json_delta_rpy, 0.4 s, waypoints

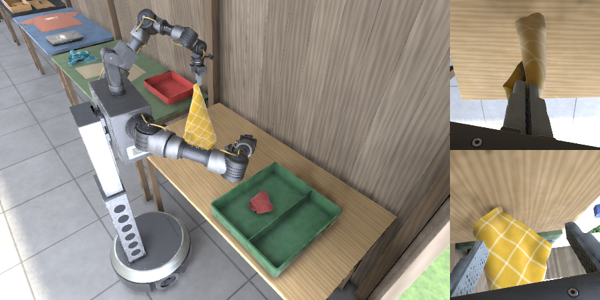R 470 -209 166, -16 74 -65, -97 -25 -5, 90. L 502 86 462, -3 0 -100, -12 -99 0, 2. Base. Camera -177 -1219 1252, 41 63 -66, 84 -54 1

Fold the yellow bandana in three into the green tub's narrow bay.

{"right": {"position": {"x": -18.2, "y": 54.6, "z": -6.6}, "rotation": {"roll": 8.5, "pitch": 4.2, "yaw": -8.6}}, "left": {"position": {"x": -0.7, "y": -0.7, "z": 104.4}, "rotation": {"roll": 0.0, "pitch": -0.9, "yaw": -8.1}, "grip": 0.01}, "base": {"forward": 0.5, "left": 0.0, "turn_left": 0.0}}
